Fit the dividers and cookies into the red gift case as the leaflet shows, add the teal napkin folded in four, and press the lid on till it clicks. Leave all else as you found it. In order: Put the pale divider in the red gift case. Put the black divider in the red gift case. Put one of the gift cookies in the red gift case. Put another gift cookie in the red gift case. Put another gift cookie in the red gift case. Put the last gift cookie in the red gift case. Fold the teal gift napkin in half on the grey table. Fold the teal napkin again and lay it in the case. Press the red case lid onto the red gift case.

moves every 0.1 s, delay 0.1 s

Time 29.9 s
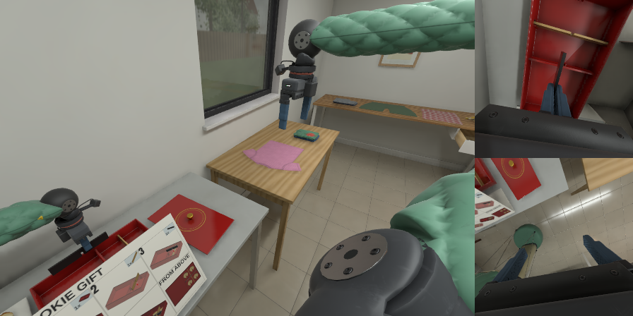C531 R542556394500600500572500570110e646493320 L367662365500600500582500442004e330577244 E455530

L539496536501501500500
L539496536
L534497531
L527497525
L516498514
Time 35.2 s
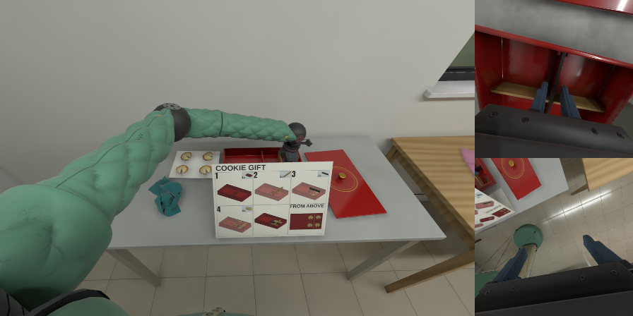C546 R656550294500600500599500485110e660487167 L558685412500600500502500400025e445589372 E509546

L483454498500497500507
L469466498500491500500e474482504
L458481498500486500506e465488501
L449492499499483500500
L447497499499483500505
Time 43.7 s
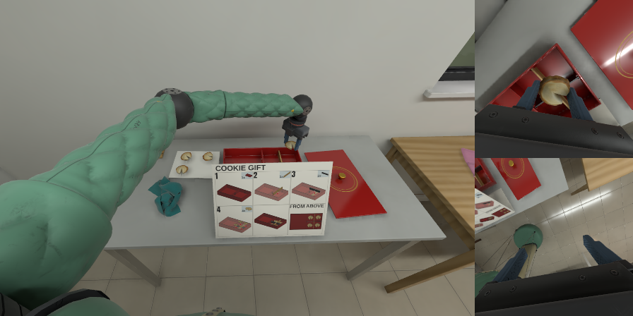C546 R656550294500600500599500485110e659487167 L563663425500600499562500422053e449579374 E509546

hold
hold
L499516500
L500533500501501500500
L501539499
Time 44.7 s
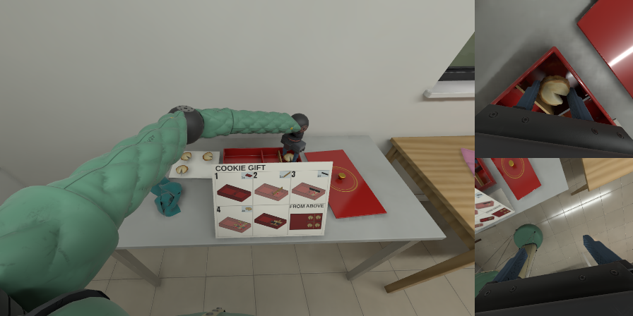C546 R656550294500600500599500485110e660487167 L564686425500600500561500421053e456591370 E509546

L499512499
hold
L499498500
hold
hold
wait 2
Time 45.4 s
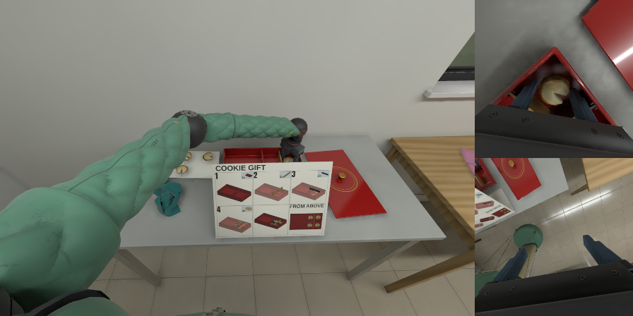C546 R656550294500600500599500485110e660487167 L564691426500600500561500421063e458594369 E509546

L499479499
L498460499
L496447500
L490450497
L474459496
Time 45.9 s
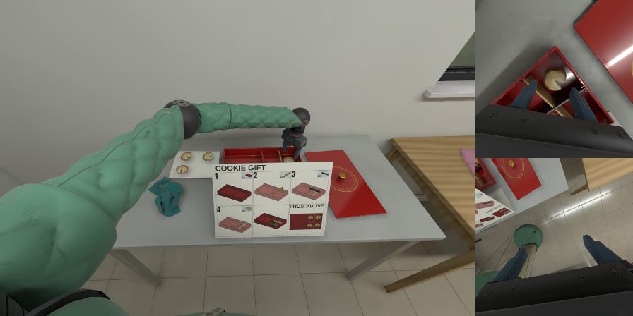C546 R656550294500600500599500485110e660487167 L563675426500600501561500421063e453587372 E509546

L457475495500500500503e462485506
L447488494e454491503
L444495494e453496500
L444500493e454500497
L444499493e454500495
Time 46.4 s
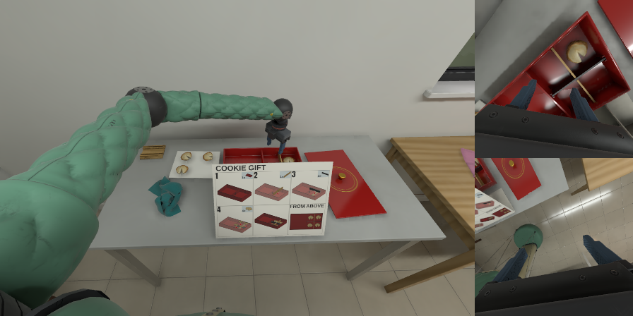C546 R656550294500600500599500485110e660487167 L540666423500600501561501421066e429578375 E509546

L444499493499501500500e456499494
L445499492e456497492
L444498493
L445498493500500500503
L444499493
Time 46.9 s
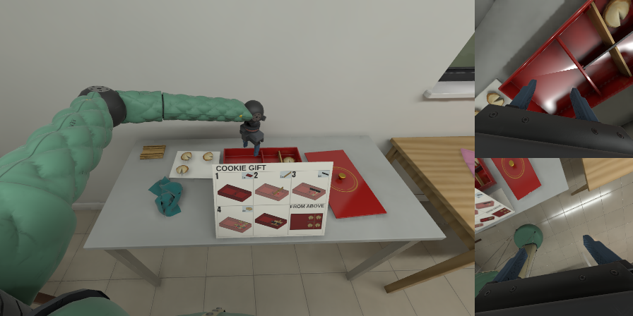C546 R657550294500600500599500485110e661487167 L511666420500600501561500420066e402576371 E509546

L445499493
L444499494
L445499494
L446499493499501500500e463493482
L444499493499501500503
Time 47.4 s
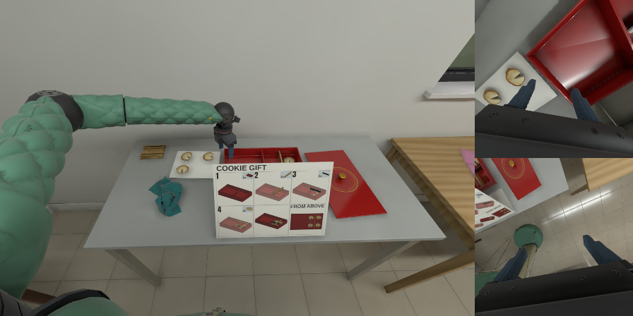C546 R657550294500600500599500485110e661487167 L479666416500600500560500420069e372573359 E509546

L445498493
L444499492
L445499493
L444499494
L445498494e470495475
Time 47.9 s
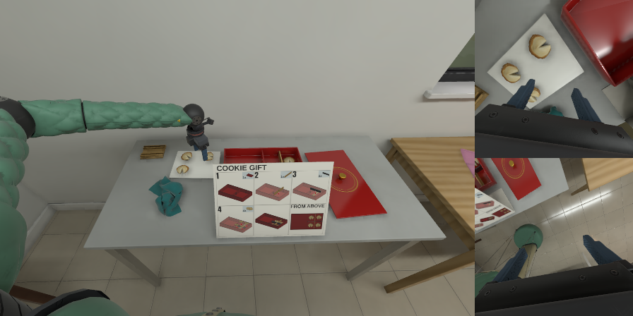C546 R658550294500600500599500485110e662487167 L453666414501600500560500420072e355571348 E509546

L446498493e472494475
L454499494500501500500e478496479
L463500495e483498483
L480499497e493499493
hold
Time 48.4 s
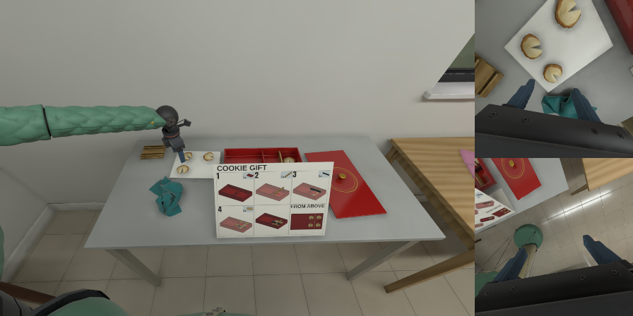C546 R658550295500600500599500485110e662488168 L429666412501600500559500419072e339567333 E509546

L500499499
hold
hold
hold
L500512500
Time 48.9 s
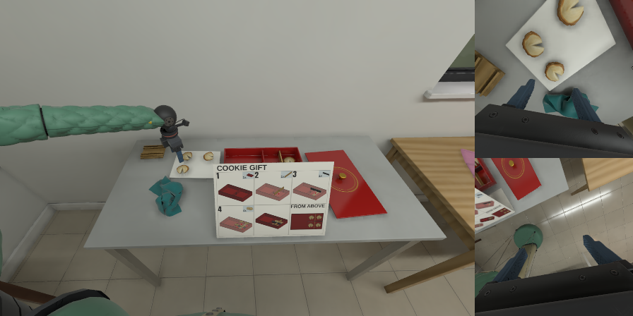C546 R658550295500600500599500485110e662487168 L429665411500600500559500419072e338567333 E509546

L501527501
L502536501500500501500
L502536501
L501532500
L500526499
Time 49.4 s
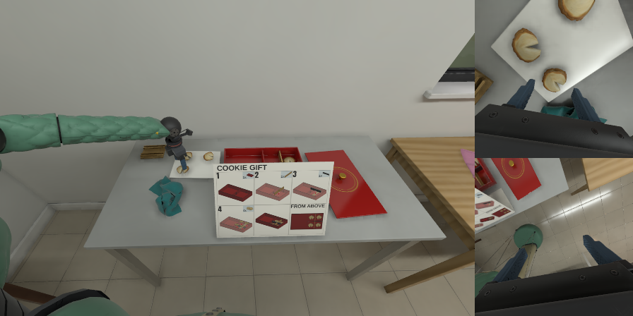C546 R658550295500600500599500485110e662487167 L430683412499600500559500419072e343575336 E509546

L499520499e509508507
L499518498
L500509499
L500503499
hold
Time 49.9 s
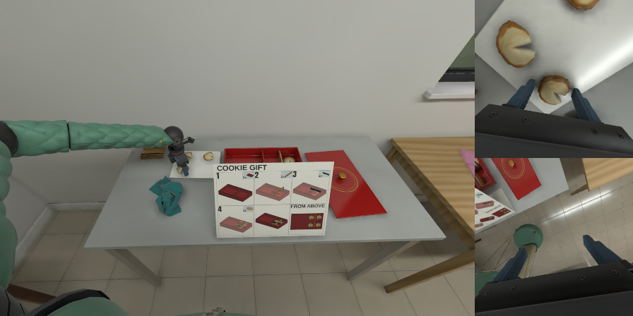C546 R658550295500600500599500485110e662487167 L430691412500600500559500419072e345578338 E509546

L499499500500500500497
hold
L499498499500500500497
L499498499500500500497
L499499499500500500497
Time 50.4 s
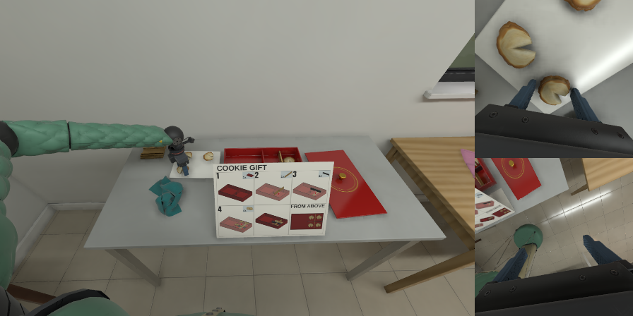C546 R658550295500600500599500485110e662487167 L430691412499600500559500419066e345578338 E509546

L499499499500500500497
L499499499500500500497
L499498499501500499497
L500499499501500499497
L499499499500500500497
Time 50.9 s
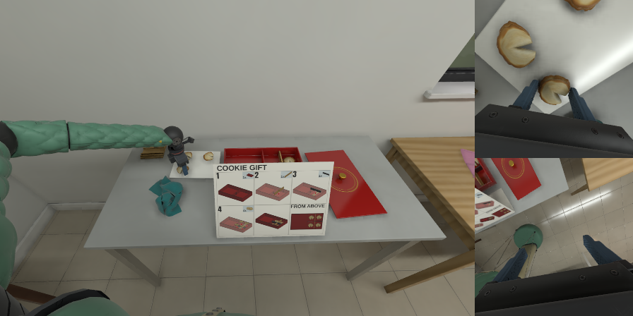C546 R658550295500600500599500485110e662487167 L430691412500600500559500419059e345578337 E509546

L500499500500500500497
L499499500500500500497
L499499499500500500497
L499499499500500500497
L499499499500500500497
L499499499500500500497
L500499499500500500497
hold
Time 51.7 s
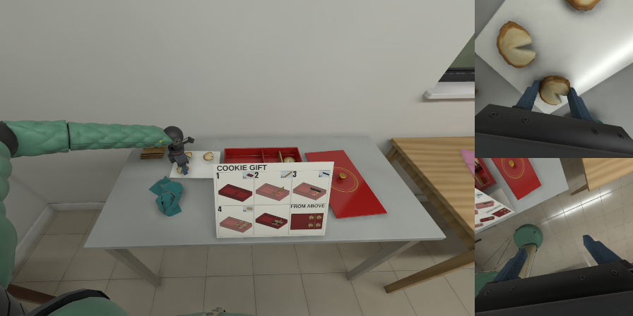C546 R658550295500600500599500485110e662487168 L430691412500600500559500419054e345578338 E509546

hold
hold
L499480499
L499461499
L501449500500500500497
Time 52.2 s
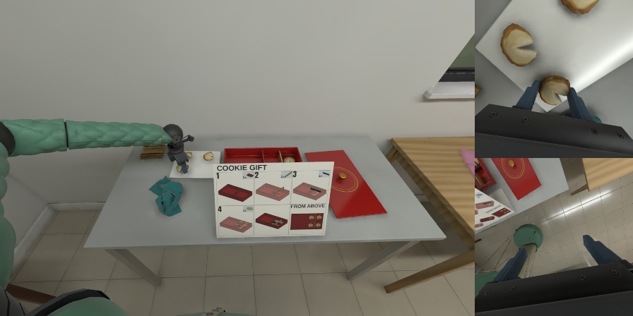C546 R658550295500600500599500485110e662487167 L430685412500600500559500419054e344577337 E509546

L506449499e497480501
L523459502
L540475505
L552487506
L553495506500499500500
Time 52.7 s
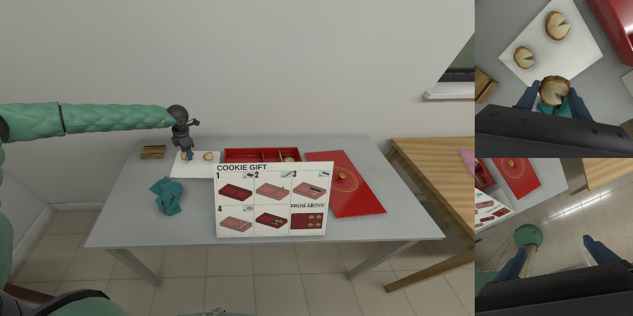C546 R658549295500600500599500485110e662487168 L445665414500600500559500419054e349569343 E509546

L555498506e539504531
L554497506
L554496505
L552498504
L553497506
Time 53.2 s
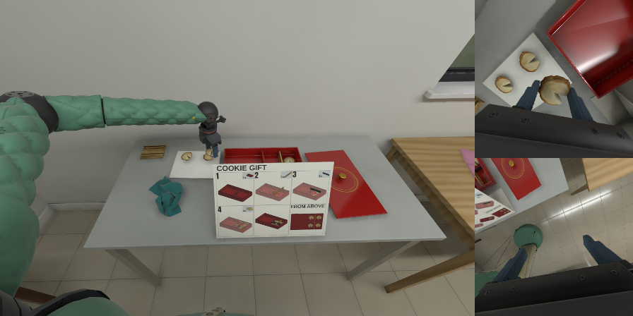C546 R658550294500600500599500485110e661487167 L474665417500600500560500420054e369572357 E509546

L552497506500499499500e546504524
L554497506
L554497506
L554498505
L553497505501499500500
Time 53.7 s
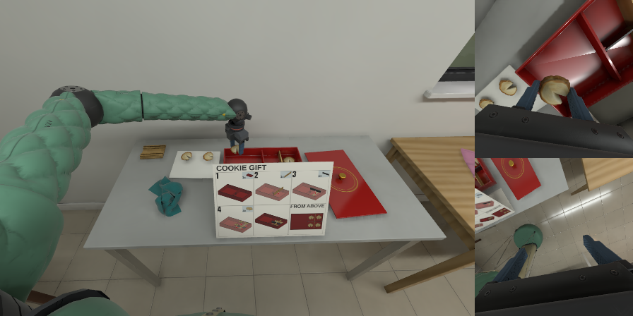C546 R657550294500600500599500485110e661487167 L500664420500600499560499420054e388574366 E509546

L553497505
L554497506
L551497506
L551497505e557504509
L544497504e550503506
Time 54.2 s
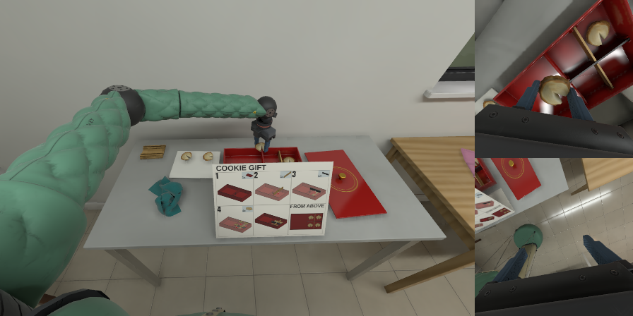C546 R657550294500600500599500485110e660487167 L529663423500600500561500421054e414577373 E509546

L535497503500499499500e540503503
L517498502e524503501
Le512503500
L498498500501500500500
L498498499
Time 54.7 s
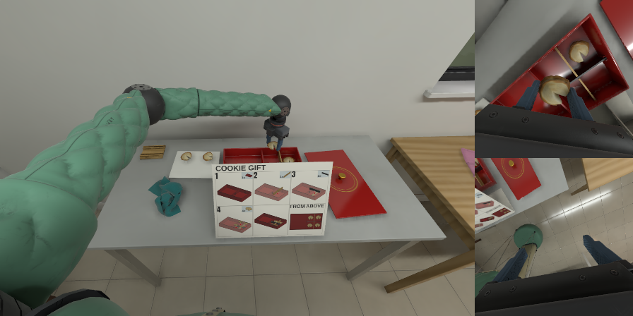C546 R656550294500600500599500485110e660487167 L541663425500600499562499421054e428577375 E509546

L499501499
L500516499
L501532499
L501538499
L500534500
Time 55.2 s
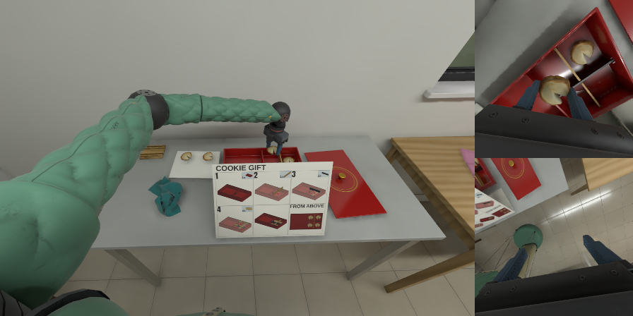C546 R657550294500600500599500485110e660487167 L542673425500600500562500421054e430581374 E509546

L499530499501501500500
L499528498
L499523499
L498521499500500500510
L499511499
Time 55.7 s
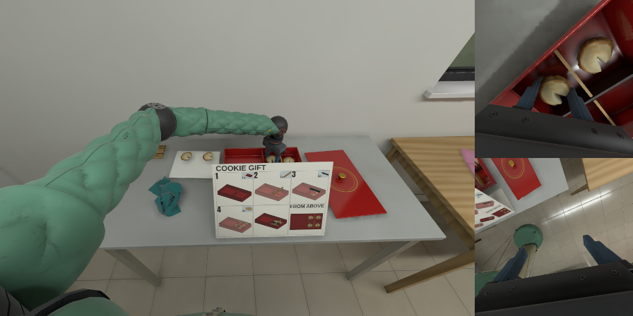C546 R657550294500600500599500485110e660487167 L542689425500600500561500421054e434590372 E509546

hold
hold
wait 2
L499481500
L499463500
L497450500
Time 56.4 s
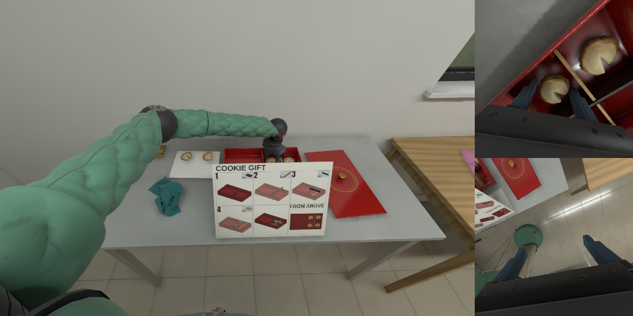C546 R657550294500600500599500485110e660487167 L542688425500600500561500421064e434590372 E509546

L492451499500499500500
L483459500500494499500
L472474501500489500500
L461486503500485500500
L455494503499483500503
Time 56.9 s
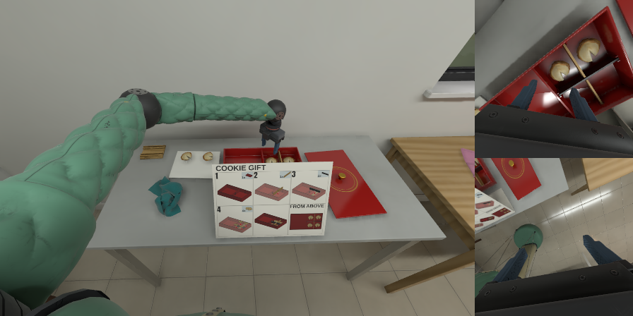C546 R657550294500600500599500485110e660487167 L533666426500600501570501428064e419578374 E509546

L452498504499482500500
L453498503500482500504
L453499503500482500500e469498493
L453499503500482500500
L453498503500482500500
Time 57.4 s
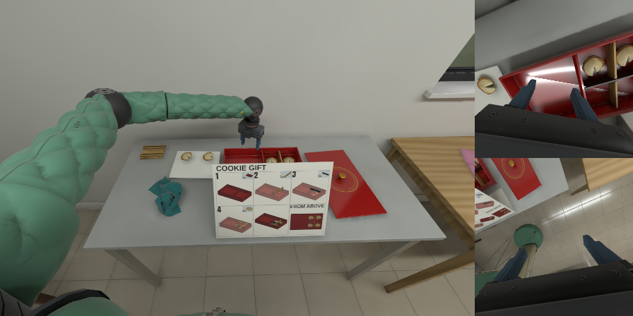C546 R657550294500600500599500485110e661487167 L511666428500600501588500452068e403577370 E509546

L453499503499483500500
L452499504499482500500
L453499503500483500504
L453498503500483500500
L452498503500482500505e474498488
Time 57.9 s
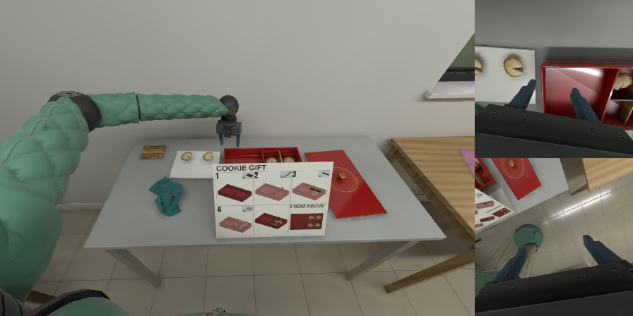C546 R657550294500600500599500485110e661487167 L484666430500600500599500487072e380576362 E509546

L453498503500482500500e474497487
L455498503500483500500e476498487
L460499503500485500500
L469499502500489500500
L482499501500494500500
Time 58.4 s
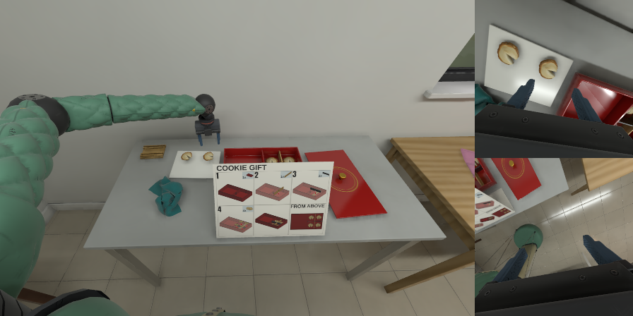C546 R658549294500600500599500485110e661487167 L463665433500600500599500516073e368574356 E509546

hold
hold
L499499499500500500500
L498501499500499500500
L499512499500497500500
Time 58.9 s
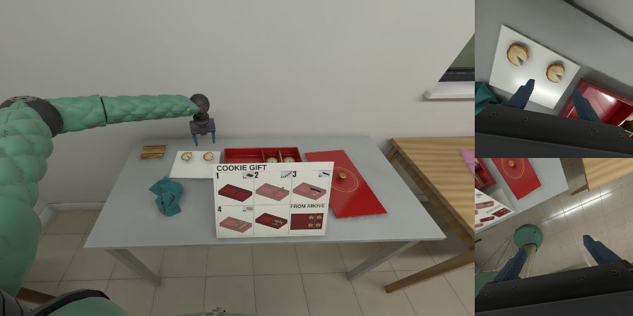C546 R658550294500600500599500485110e661487167 L459665433500600500598500521073e365574354 E509546

L501526500500495500500
L502534500500494500500
L501537501500494500500
L501531500500496500500
L500526499
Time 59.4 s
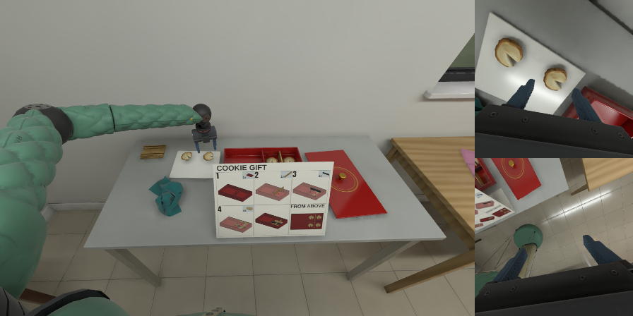C546 R658550294500600500599500485110e661487167 L459679434500600500596500530073e369581355 E509546

L499521499e511509504
L498517499e511509504
L499509499e509507503
L499503499
hold
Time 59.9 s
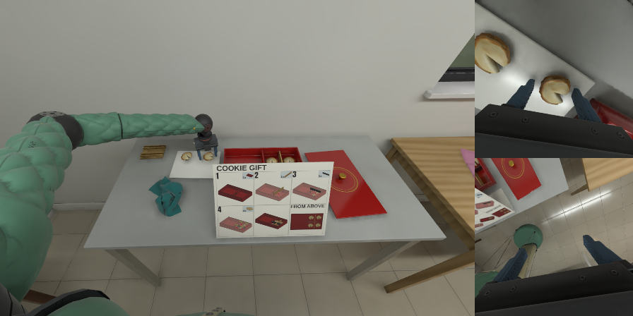C546 R658550294500600500599500485110e661487167 L459691433500600500595500531073e372586356 E509546

L499499499500500500497
hold
hold
L499498499500500500497
hold
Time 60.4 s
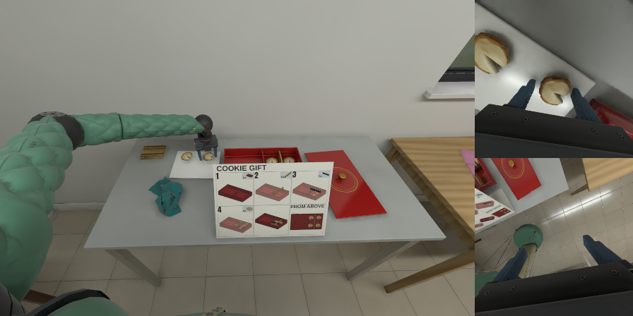C546 R658550294500600500599500485110e661487167 L459691433500600500595500531070e372587356 E509546

L499499500500500500497
hold
L499499499500500500497
hold
L499498499500500500497
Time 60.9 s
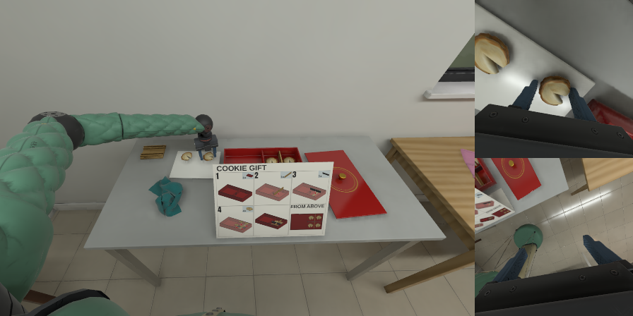C546 R658550294500600500599500485110e661487167 L459691434500600499595501531061e372587356 E509546

hold
L499499499500500499497
L499499499
L499499499501500500497
hold
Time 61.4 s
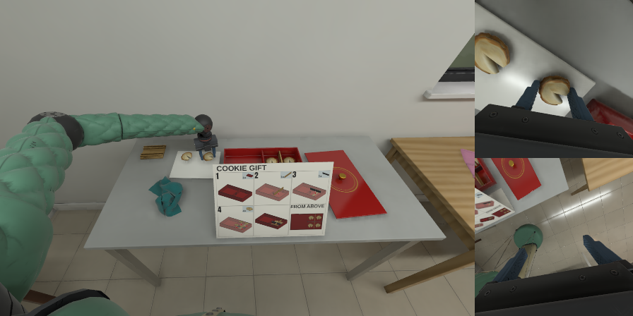C546 R658550294500600500599500485110e661487167 L459691434500600499595500531054e372587356 E509546

L499499499500500500497
hold
L499498499500500500497
hold
L499499500500500500497
hold
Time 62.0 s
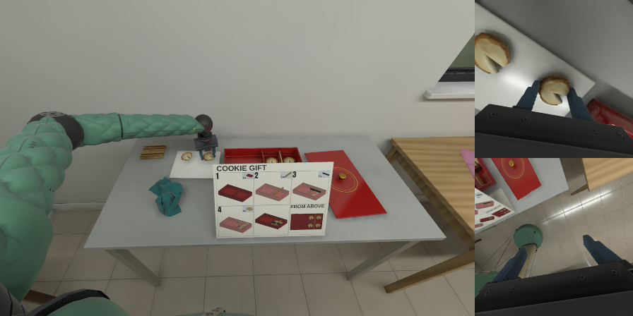C546 R658550294500600500599500485110e661487167 L459691434500600500595500531053e372587356 E509546

hold
hold
L499480499
L499461499
L501449498
L505450496500501500500
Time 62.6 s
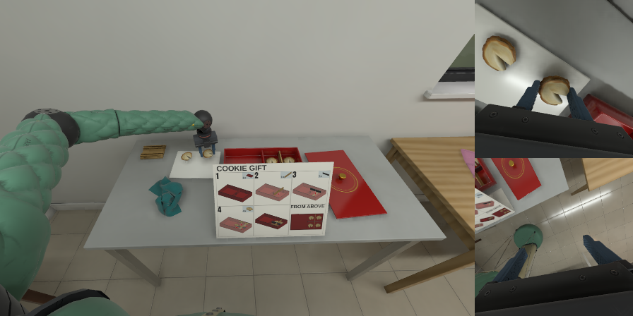C546 R658550294500600500599500485110e661487167 L459683434500600500595500531053e370583355 E509546

L518460494500506500500
L533475489500511500500e517491512
L544488485499515500500e528496517
L549494483499517500500
L551497483500517500500
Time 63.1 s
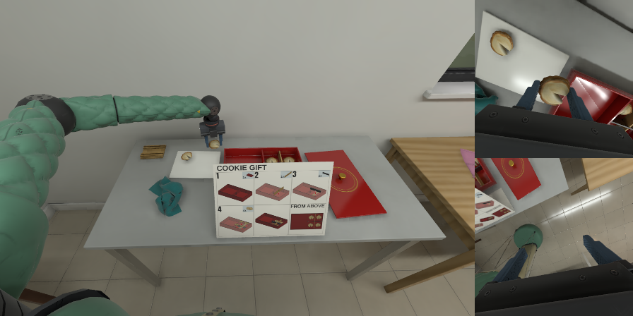C546 R658550294500600500599500485110e662487167 L475665429500600500599501514053e376575361 E509546

L552498481500517499500
L550497481500517499500
L550497482500517499500
L551497482500517500500e543501516
L551497482500517500500
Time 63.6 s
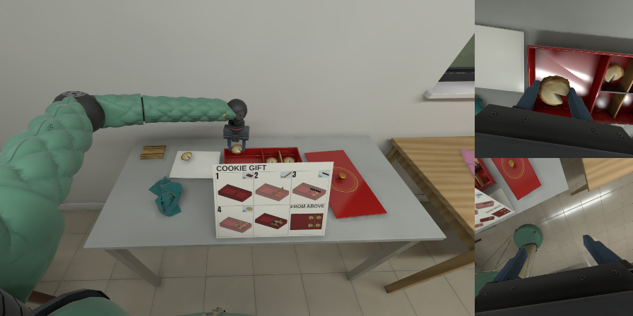C546 R657550294500600500599500485110e661487167 L500665420500600500599500485053e390577366 E509546

L551497483501517500500
L551498482500517499500
L551497482500518499500
L551497482500518499500
L550497482501517500500
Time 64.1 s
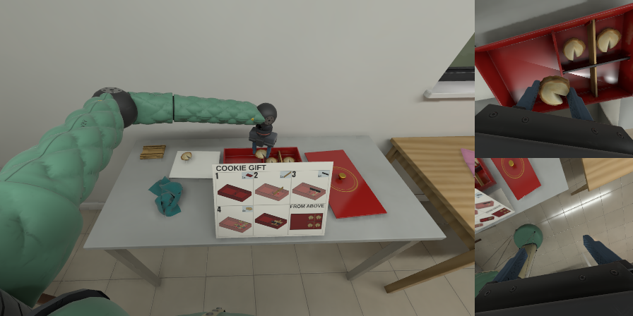C546 R657550294500600500599500485110e661487167 L528664410500600500588500453053e411578372 E509546

L551497482501517500500
L551497482500517500500e553501504
L549497483500516499500
L542497485500514499500
L531497489500511500500
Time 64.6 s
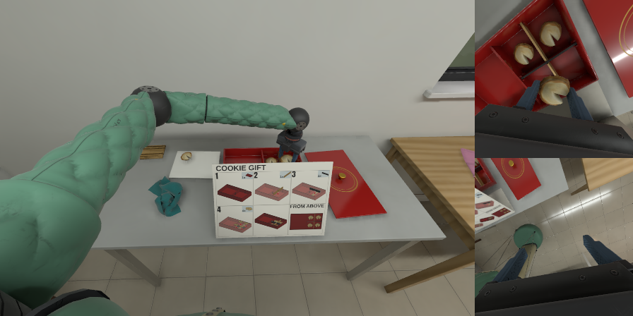C546 R657550294500600500599500485110e660487167 L556663401500600500569500428053e435578375 E509546

L517497493
hold
L498498499500500499500
hold
L499502499
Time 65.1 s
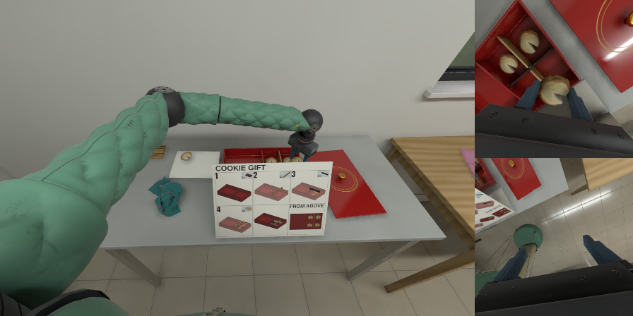C546 R656550294500600500599500485110e660487167 L564663398500600500562500421053e443578375 E509546

L500516500501500500500
L501531500
L501537500
L500536500
L499532499
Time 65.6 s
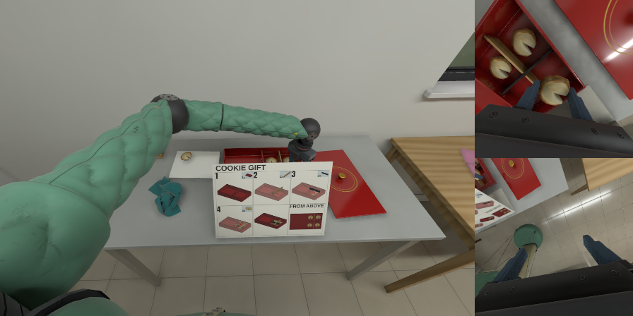C546 R657550294500600500599500485110e660487167 L565674399500600500562500421053e445585373 E509546

L499527499
L499523499
L499520499500500500510
L499512499
L499503499
